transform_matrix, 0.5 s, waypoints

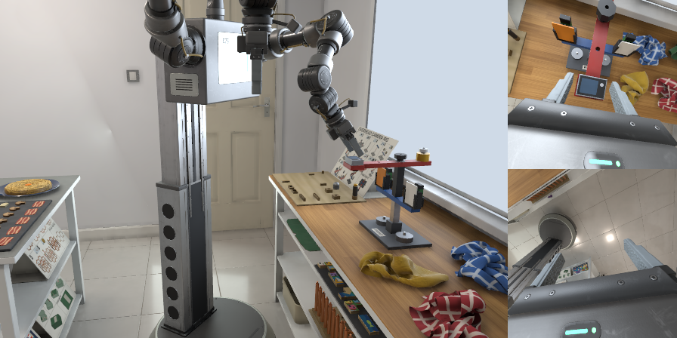R 460 -420 558, 0 0 -100, 48 -88 0, 110. L 547 94 320, 44 37 -82, 65 -76 0, 67. Base. Camera 955 -1287 629, -48 84 -26, 86 50 0
right matrix: 0.878 0.480 0.000 0.460 0.480 -0.878 -0.001 -0.420 -0.001 0.001 -1.000 0.558; gripper: 0.110
left matrix: 0.623 0.647 0.440 0.547 0.529 -0.762 0.372 0.094 0.576 0.001 -0.817 0.320; gripper: 0.067
base: 0.000 0.000 0.000

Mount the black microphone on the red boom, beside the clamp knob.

right matrix: 0.878 0.479 0.000 0.459 0.479 -0.878 -0.001 -0.420 -0.001 0.001 -1.000 0.558
left matrix: 0.692 0.645 0.323 0.524 0.584 -0.764 0.276 0.178 0.425 -0.002 -0.905 0.337; gripper: 0.061
